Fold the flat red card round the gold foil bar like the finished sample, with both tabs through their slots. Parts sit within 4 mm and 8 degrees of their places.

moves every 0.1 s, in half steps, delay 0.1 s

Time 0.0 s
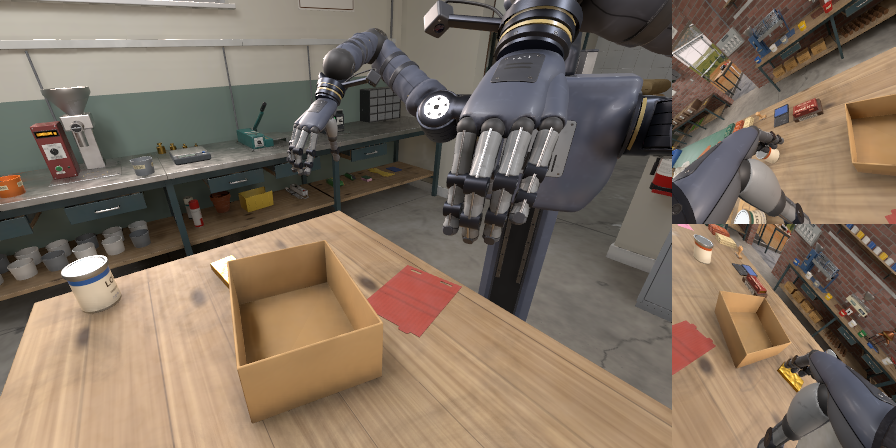C527 R486553426499600500443500418096t515488623i521606624m504606625r487607622l472604602e524493521 L532536323500600500557500582096t515512623i521394624m504394625r487393622l472396602e622512328

hold
B495500498
B482500492
B466500484
B454501477
R508494513 L507490515 B449501475
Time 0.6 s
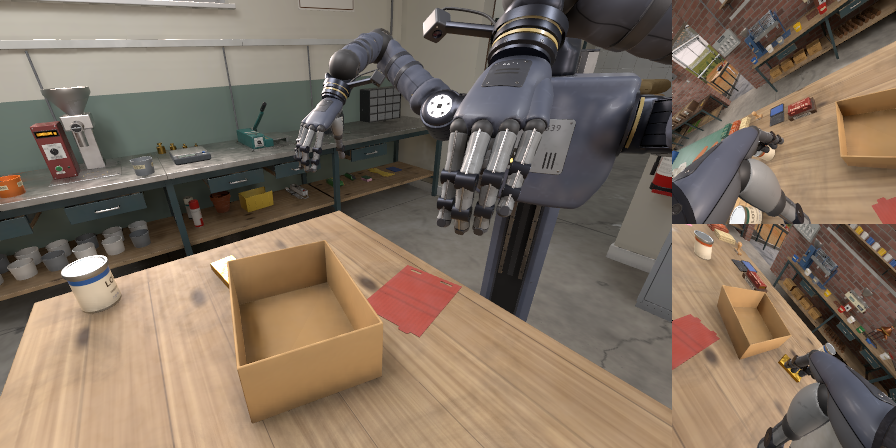C527 R493553441500600501440501420096t515488623i521606624m504606625r487607622l472604602e535493536 L534537336500600501560499580096t515512623i521394624m504394625r487393622l472396602e625512339

B452501477
B461501482
B476500489
L497506490
hold
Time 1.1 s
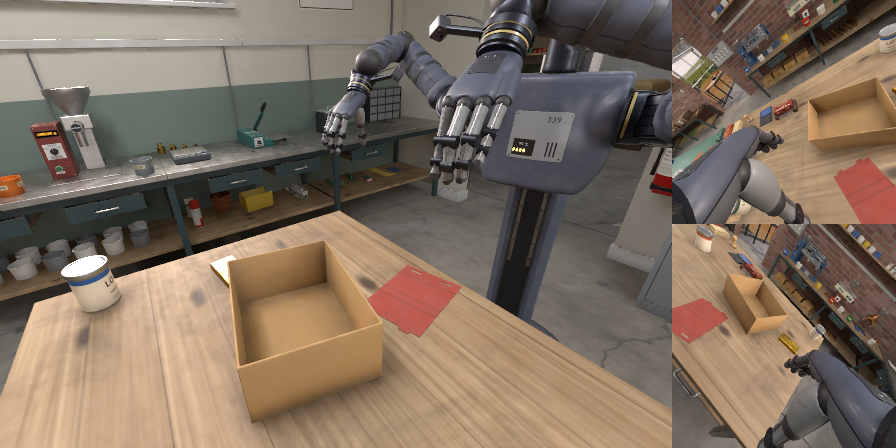C527 R504553464499600500436499424096t515488623i521606624m504606625r487607622l472604602e551493555 L539535357500600500565501576096t515512623i521394624m504394625r487393622l472396602e629512352

hold
hold
hold
hold
hold
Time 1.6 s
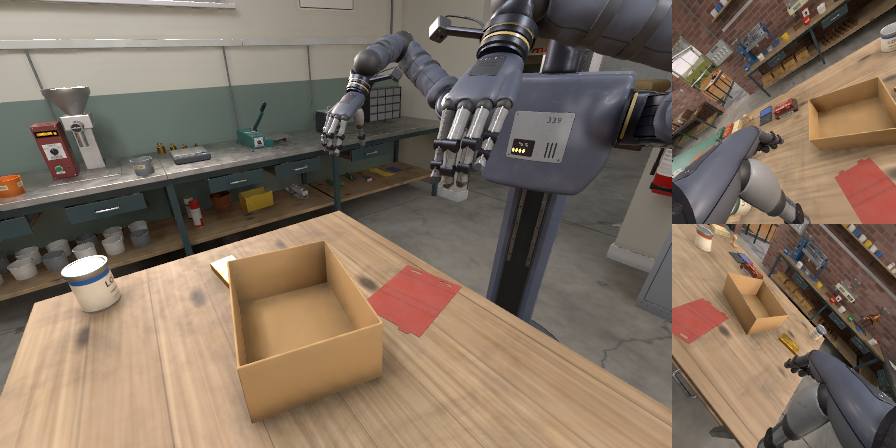C527 R503553462499600500436500423096t515488623i521606624m504606625r487607622l472604602e550493554 L539536356500600500565500576096t515512623i521394624m504394625r487393622l472396602e629512352

hold
hold
Ri498500500m500487500r500495501
Ri496500500m500461491r500472499l501485506
Ri495500500m501444468r501440477l505454502
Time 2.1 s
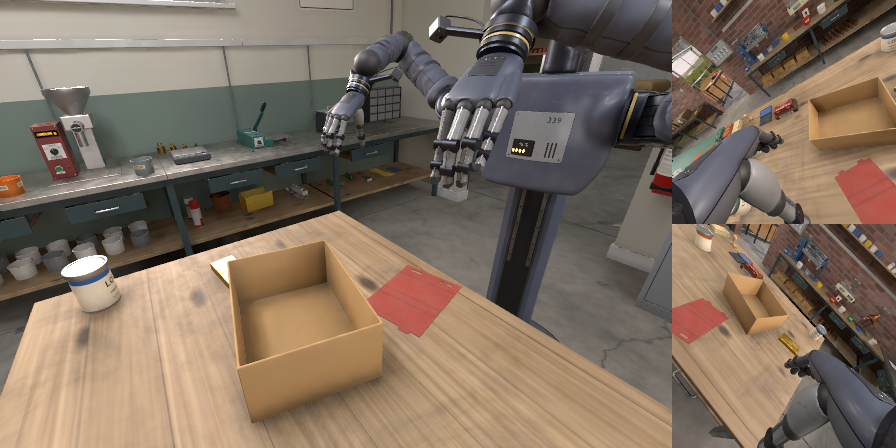C527 R503553462499600500436500423094t515488623i519606624m504589624r487597623l472601604e550493554 L539536356500600500565500576096t515512623i521394624m504394625r487393622l472396602e629512352

Rm502454454r502442452l507437477
Ri498500500m502478461r505468448l506454454
Rl504483460
Rm500499493r500500489l501499481
Rm500500498l500501494
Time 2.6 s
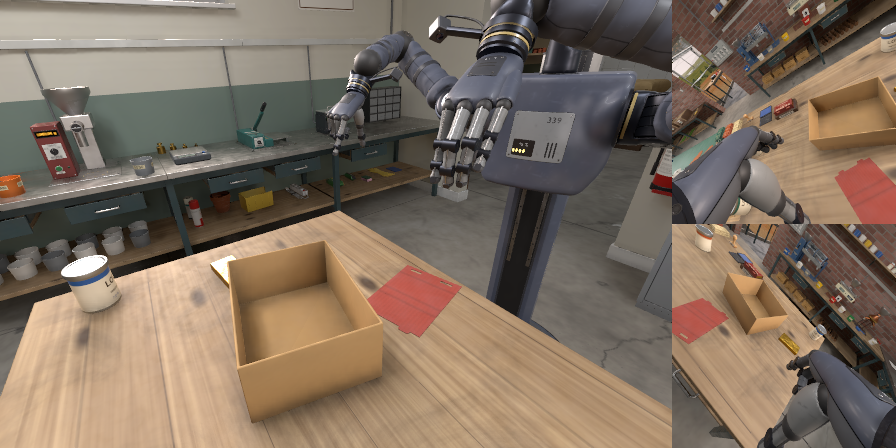C527 R503553462499600500436500423072t515488623i515605624m506544575r490540567l478539564e550493554 L538536356500600500565500576096t515512623i521394624m504394625r487393622l472396602e629512352

Rr500500499l501500496 Li500499500
Lt500505498i500493497m500497498r500499500
Lt500513493i500485492m500489494r500493496l500497498
Lt500519488i500480487m500483489r500487492l499491494
Lt500519487i500482486m500483488r500484489l498483486
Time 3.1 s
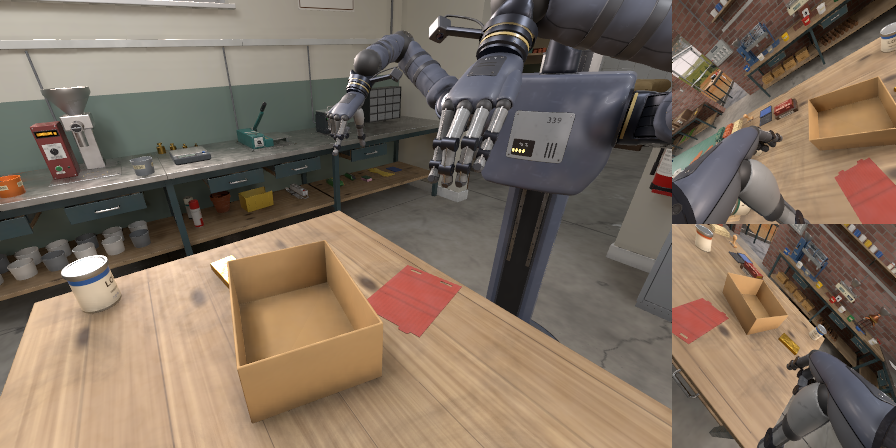C527 R503553462499600500436500423072t515488623i515606624m506544575r490540566l479539560e550493554 L538536356500600500565500576096t515524617i521382618m504384619r487386618l472393600e629512352

Lt499512489i500489490r500484488l498483484
Lt500506493i500494493m500492493r500490492
Lt500502497r500493494l499494493
Lr500497497
Re495510504
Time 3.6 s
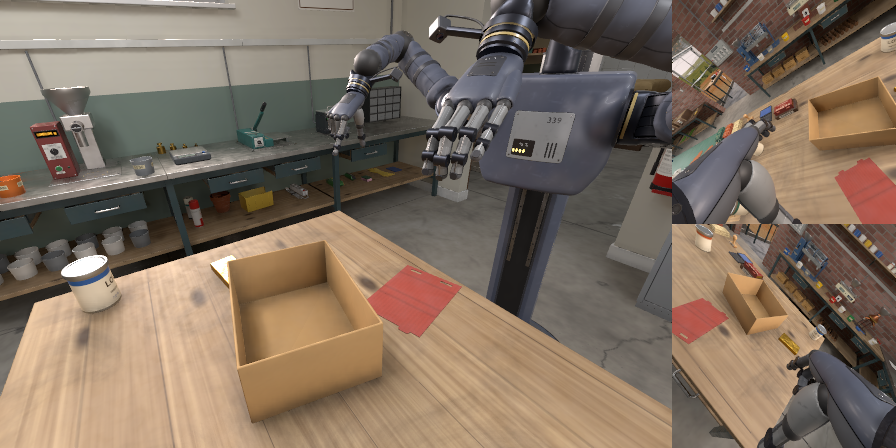C527 R503553462499600500436500423072t515488623i515606624m506544575r490540566l479539560e550493554 L538536356500600500565500576096t515536606i521370607m504370608r487369605l469375583e629512352

Re479538515
Re466562520
Re463568518
Re463570513
Re465568507
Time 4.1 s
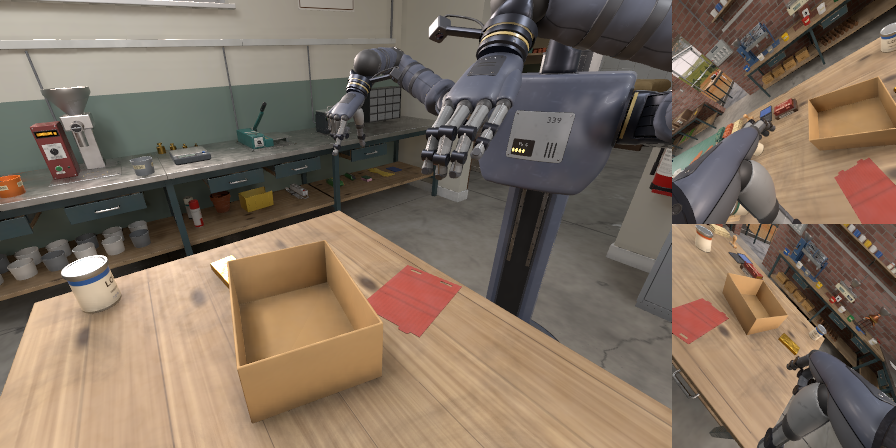C527 R503553462499600500436500424072t515488623i515606624m506544575r490540566l479539560e542508558 L538536356500600500565500576096t515537606i521370607m504370608r487369604l469374583e629512352

Re468564504
R501500498e468560499
Re480536498
hold
hold
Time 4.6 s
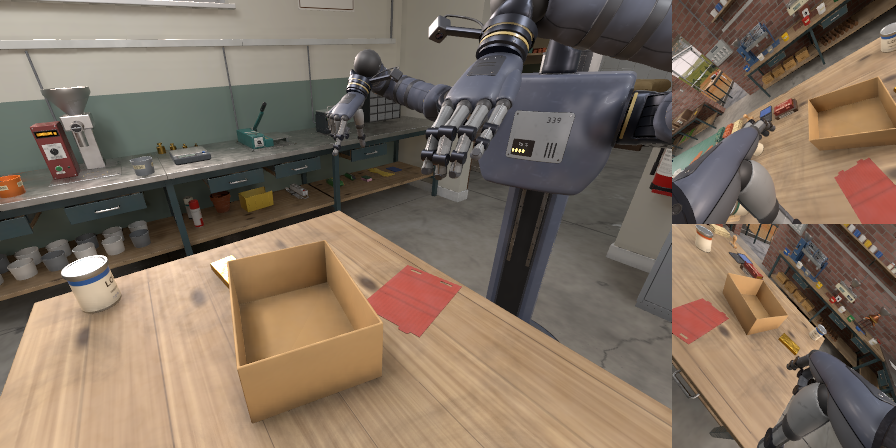C527 R503553462499600500435500424072t515488623i515606624m506544575r490540566l479539560e536519558 L538536356500600500565500576096t515537606i521370607m504370608r487369604l469374583e629512352

hold
L499500502502500501500
L497504508506500502500
L491510516513500507500
L488514523520498510500e504508495
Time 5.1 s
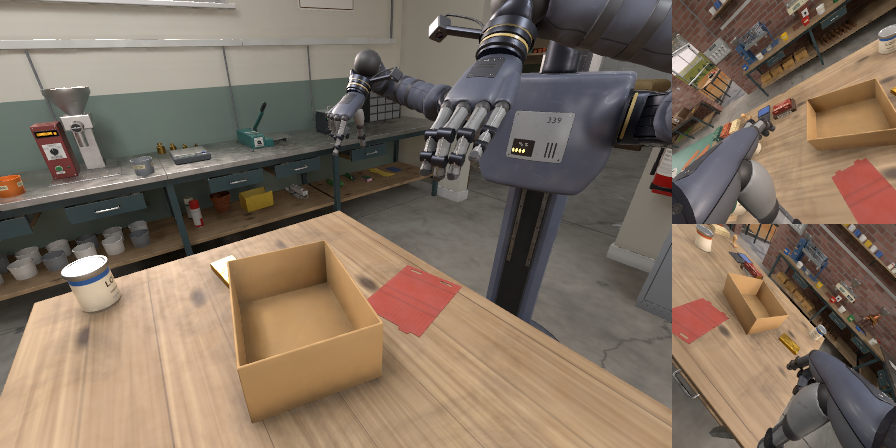C527 R503553462499600500435500424072t515488623i515606624m506544575r490540566l479539560e536519558 L537537358498600505565498576096t515537606i521370607m504370608r487369604l469374583e629513352

L485516534528498513500e506506495
L483516544536498516500e506512492
L480516552544494517500e507518490
L478512558553492519500e508522489
L479508566562490517500e508526489
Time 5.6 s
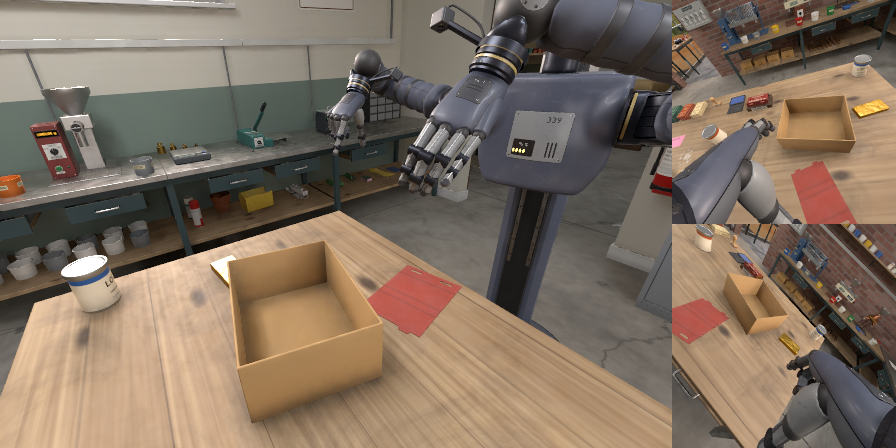C527 R503553462499600500435500424072t515488623i515606624m506544575r490540566l479539560e536519558 L532541372483590540563479575096t515537606i521370607m504370608r487369604l469374583e630517349

L479498574572486517500e508526489
L481486575580480516500e512530487
L483472569588476511500e512534487
L484462563597474508500e512536487
L485448551606472503500e518538486
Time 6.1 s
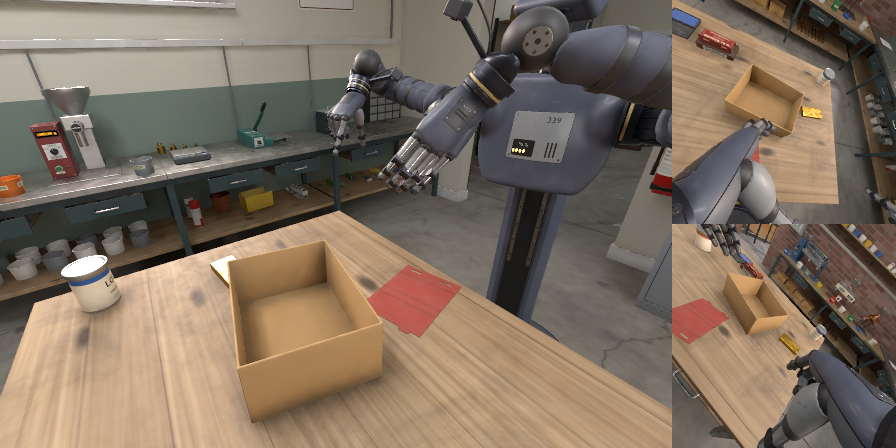C527 R503553462499600500435500424072t515488623i515606624m506544575r490540566l479539560e536519558 L525534393461535585555435552096t515537606i521370607m504370608r487369604l469375583e633525346

L489438532614470496500e521540485
L490432510621468489500e522542486
L489434485626468482500e524544488
L489440460632468477500e521546488
L488452435637470470500e521546491
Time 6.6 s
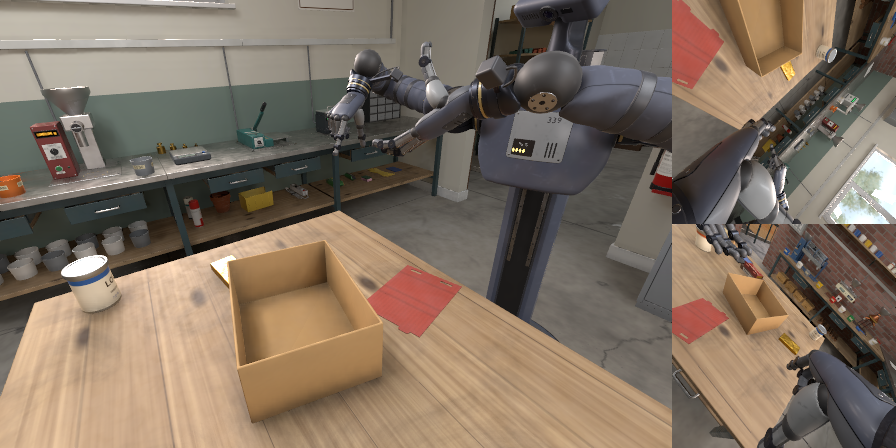C527 R503553462499600500435500424072t515488623i515606624m506544575r490540566l479539560e536519558 L521515394437457565541411480096t515537606i521370607m504370608r487369604l469375583e637533343

L490476414641472466500e526548491
L492500398644474463500e527546493
L492520398642476464500
L487526415627480468500
L479514450601486476500
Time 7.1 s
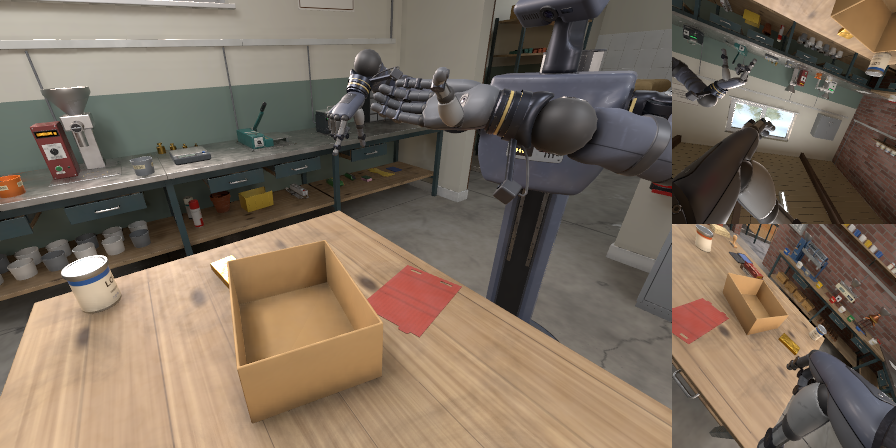C527 R503553462499600500435500424072t515488623i515606624m506544575r490540566l479539560e536519558 L517514364413462468537492408096t515537606i521370607m504370608r487369604l469375583e644546341

L468500482580492481500
L463496503568496480500e465488512
L465502514564498477500e463488513
L470514521561498473500e462488515
L473522527558500470500e468486514
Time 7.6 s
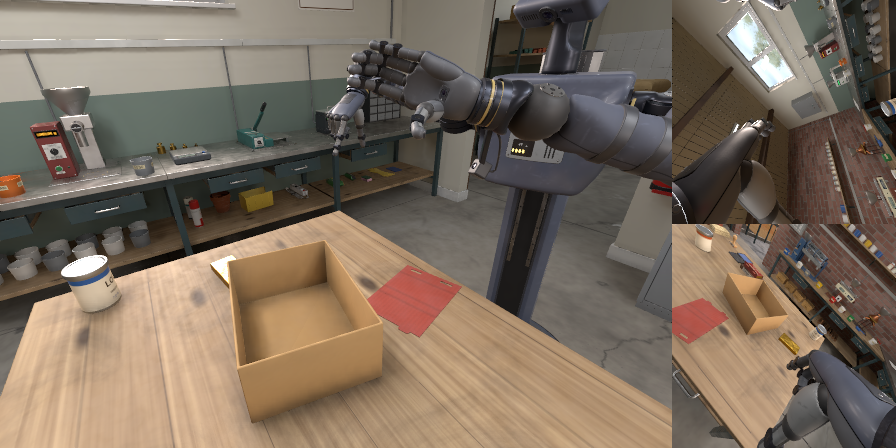C527 R503553462499600500435500424072t515488623i515606624m506544575r490540566l479539560e536520558 L508517364412510453546542422096t515537606i521370607m504370608r487369604l469375583e635543345

L479538526554500465500e471488513
L487568515553494457500e480498510
L502602501549488446500e487508508
L516622494545486441500e491512506
L530620499539488442500e495512504
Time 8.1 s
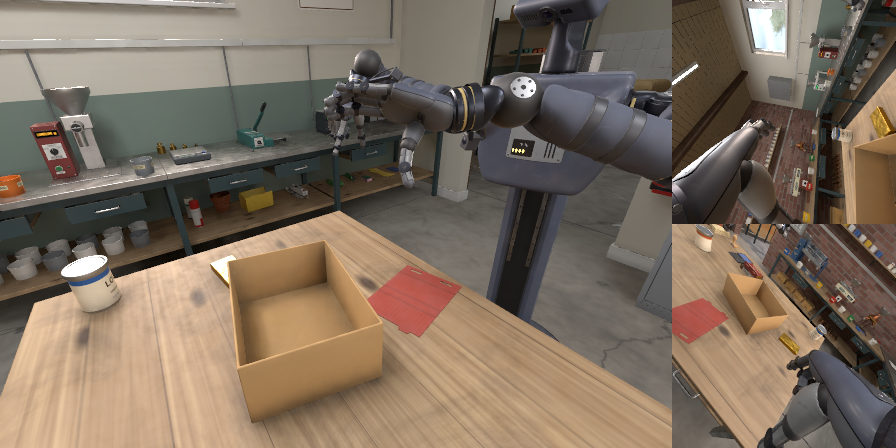C527 R503553462499600500435500424072t515488623i515606624m506544575r490540566l479539560e536519558 L507541367433565465572548450096t515537606i521370607m504370608r487369604l469375583e629543347

L540608509534492443500e498514503
L546596518530496445500
L550582523528498451500
L549568525524500456500
L547554524521502461500
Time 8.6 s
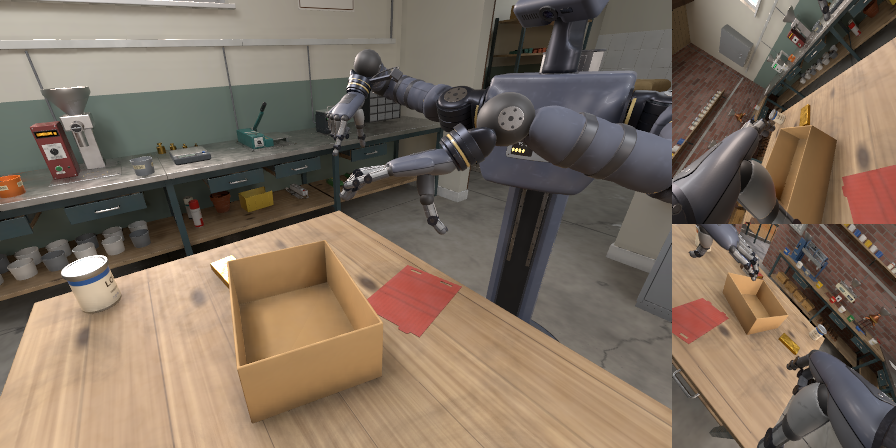C527 R503553462499600500435500424072t515488623i515606624m506544575r490540566l479539560e536519558 L521567373474596486591519463096t515537606i521370607m504370608r487369604l469375583e629546348

L542542523517502466500
L538534520514502471500
L530524517511504478500
L522516514509502484500
L516510509505502489500
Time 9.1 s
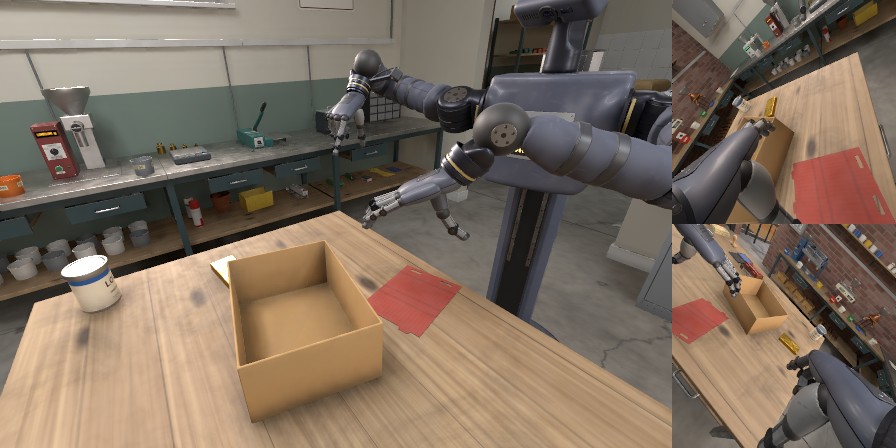C527 R503553462499600500435500424072t515488623i515606624m506544575r490540566l479539560e536519558 L531576378498600499593501462096t515537606i521370607m504370608r487369604l469375583e628548349

hold
L502500501501500498500
hold
hold
R477508481t500504501i500496501 L500538497
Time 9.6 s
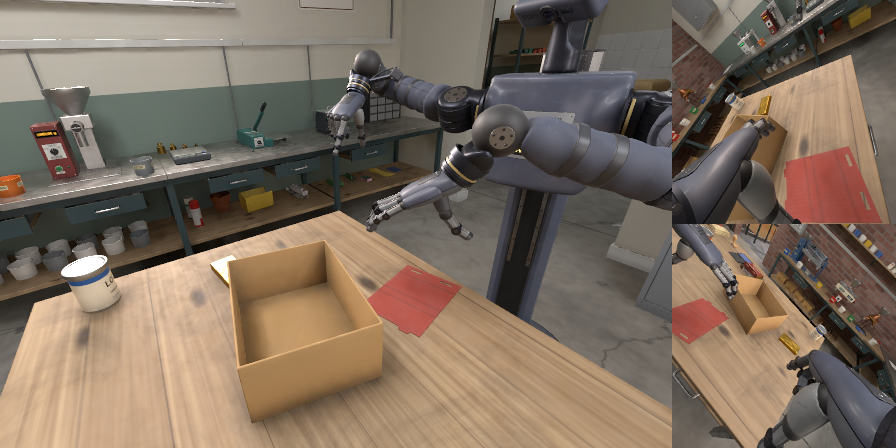C527 R503553462499600500435500424072t515488623i515606624m506544575r490540566l479539560e536519558 L532577379501600500592499462096t515537606i521370607m504370608r487369604l469375583e628548349

R452516458500502500500t500512501i500489501 L500576497499500502500
R432522441501504498500t500508501i500492501 L498594496
R421522431500504500500t500506500i500494500 L498592496
R415520427500504500500t500501500 L500588500
R410520423500506503500t500510501i500489501m500500499r500500499l500500499e423604381 L502582501
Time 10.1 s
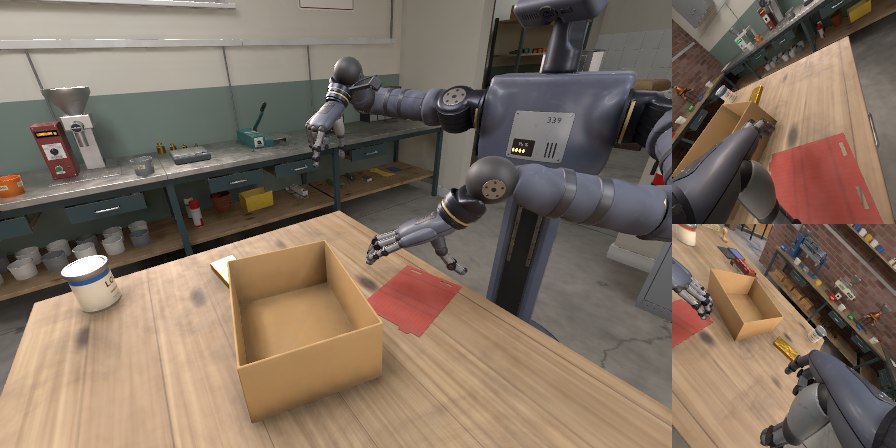C527 R485558447501600500433501426056t515498624i516594625m506544575r490540566l479539560e515538539 L532599378500600500593500462096t515537606i521370607m504370608r487369604l469375583e631560350

R405522420500506503500t500503500i500498500m500500499r500500499e443584380 L500572500
R401522414500506503500t500509501i500491501m500500499r500500499e456558380 L500558500
R401524414499506502500t500498500i500504500m500500501r500500501 L500542500
R403524416500506503500m500500501r500500501l500500501 L503532500
R405526420500506503500t500496499 L501522498
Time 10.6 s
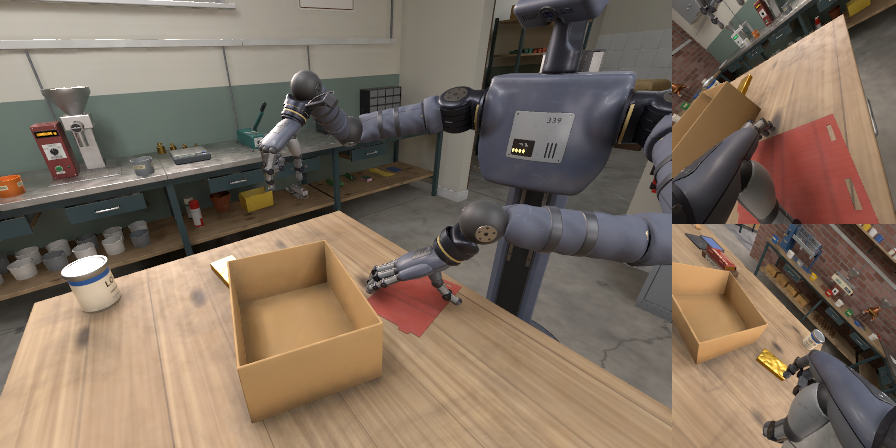C527 R458565424501600501429501430049t515503625i515591626m506544574r490540566l479539559e503554506 L532614379500600500592500462096t515537606i521370607m504369608r487369604l469375583e632567353

R408528422499506504500 L503518500
R414532428499506504500 L502516501
R419534434 L500516500
R431536445498504503500 Lm500502503
R443538456498504503500 Lt500499501
